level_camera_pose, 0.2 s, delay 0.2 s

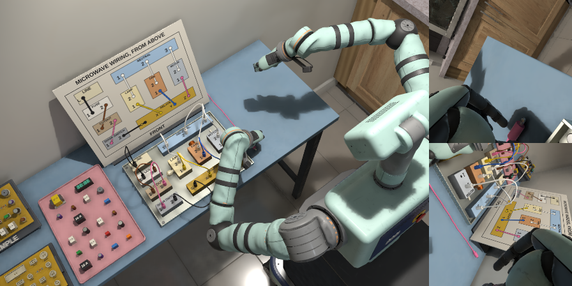R 92 1076 864, -16 84 52, -93 4 -37, 11, tips 13 23 104, 13 56 106, 6 36 62. L 54 1264 673, -15 97 21, -81 0 -58, 12, tips 13 -22 104, 13 -57 106, 5 -37 62. Base. Camera 1289, -6 88 47, 100 6 0
R523769466484584552407504463011t500500500i500500500m500500500 L513816418485597521419500442012t500500500i500500500m500500500 B500500500

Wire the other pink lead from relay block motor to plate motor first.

R523769466483584552407504463011 L514819419485596522419500442012
